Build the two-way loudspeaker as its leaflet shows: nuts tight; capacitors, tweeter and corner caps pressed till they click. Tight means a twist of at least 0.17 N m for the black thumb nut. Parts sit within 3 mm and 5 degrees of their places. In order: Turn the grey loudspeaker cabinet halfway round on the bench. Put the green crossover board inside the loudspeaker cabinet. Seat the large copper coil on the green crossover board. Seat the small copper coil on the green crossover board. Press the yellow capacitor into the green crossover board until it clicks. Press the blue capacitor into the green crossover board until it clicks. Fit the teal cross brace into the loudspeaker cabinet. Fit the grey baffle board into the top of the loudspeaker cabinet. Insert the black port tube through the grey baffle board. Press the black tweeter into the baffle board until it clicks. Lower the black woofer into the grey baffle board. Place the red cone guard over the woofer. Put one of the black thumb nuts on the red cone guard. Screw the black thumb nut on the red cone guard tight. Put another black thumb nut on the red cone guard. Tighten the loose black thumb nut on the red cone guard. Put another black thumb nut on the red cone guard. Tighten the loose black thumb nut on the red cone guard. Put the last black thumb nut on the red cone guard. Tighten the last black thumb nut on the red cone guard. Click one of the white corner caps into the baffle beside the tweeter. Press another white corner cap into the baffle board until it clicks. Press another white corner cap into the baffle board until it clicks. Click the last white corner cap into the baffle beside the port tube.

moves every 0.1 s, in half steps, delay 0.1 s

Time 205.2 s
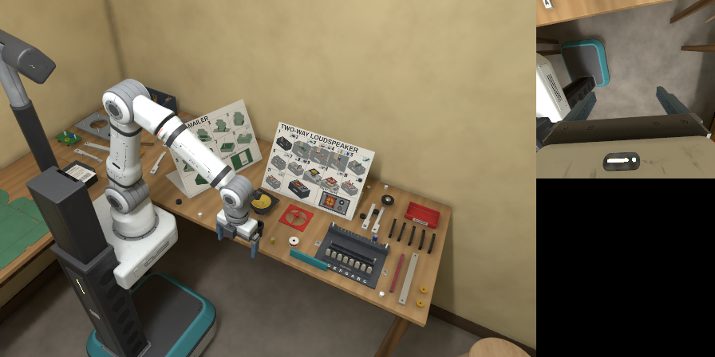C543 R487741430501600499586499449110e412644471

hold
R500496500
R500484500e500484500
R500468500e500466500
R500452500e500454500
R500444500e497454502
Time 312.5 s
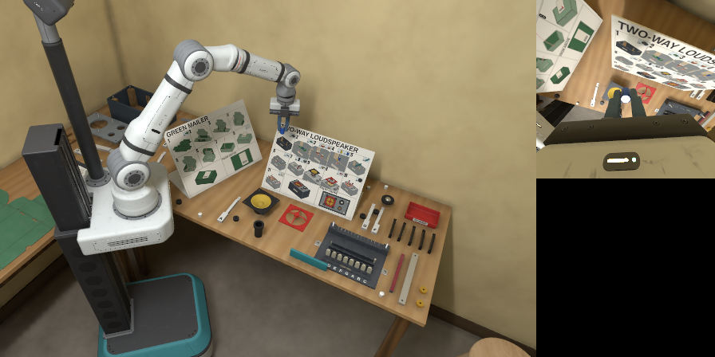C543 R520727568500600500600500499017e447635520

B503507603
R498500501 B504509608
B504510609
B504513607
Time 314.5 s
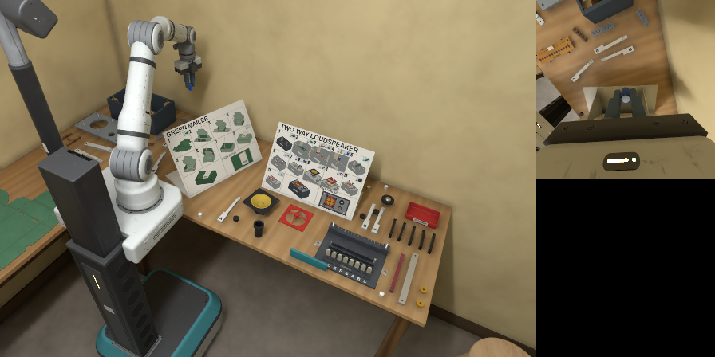C543 R421727638500600500570500572017e407635552

hold
hold
hold
hold
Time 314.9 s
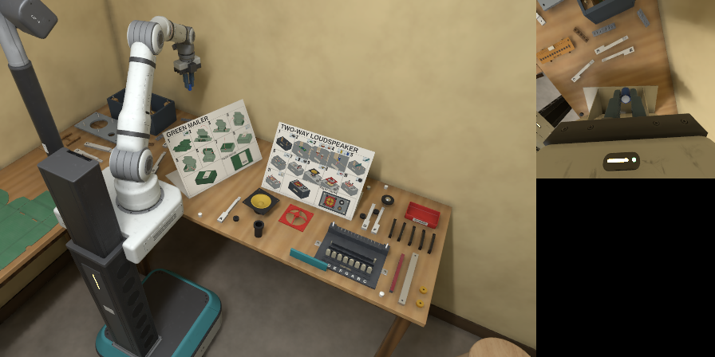C543 R420727638500600500569500572017e406636552

hold
hold
B500500504
B500500518
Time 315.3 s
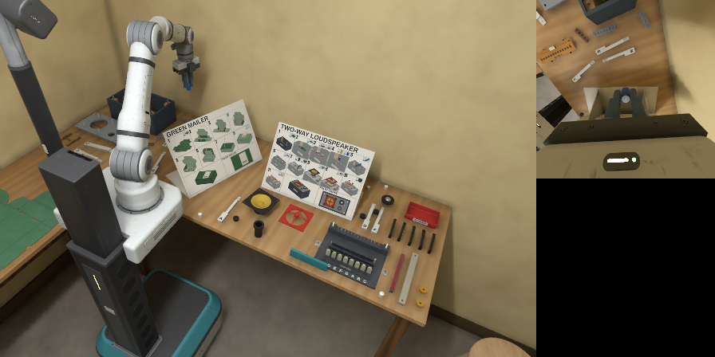C543 R419727638500600500569500573017e406635552

R497500500 B500500536
R497498500 B501501550
B501501555
B501502546
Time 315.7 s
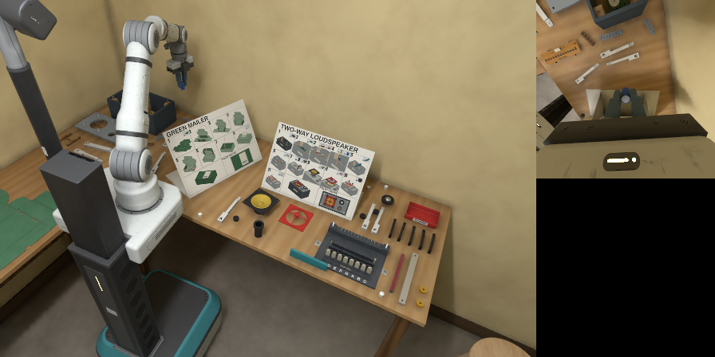C543 R408727640500600500563500578017e400636553

B502503530
B509504516
R503502500 B519505507
B529504500
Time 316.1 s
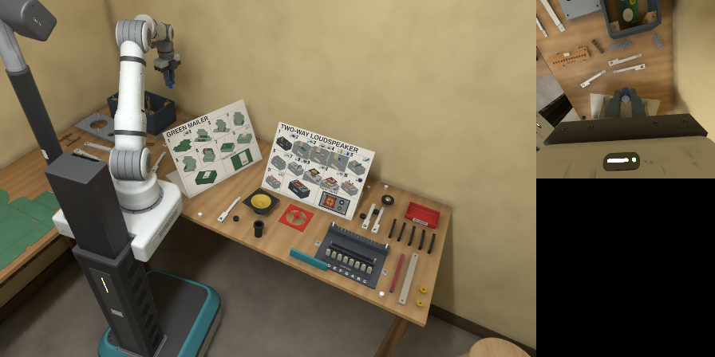C543 R397726642500600501557499582017e397635557

R502502503 B535503492
B538503488
B537502488
B533502488
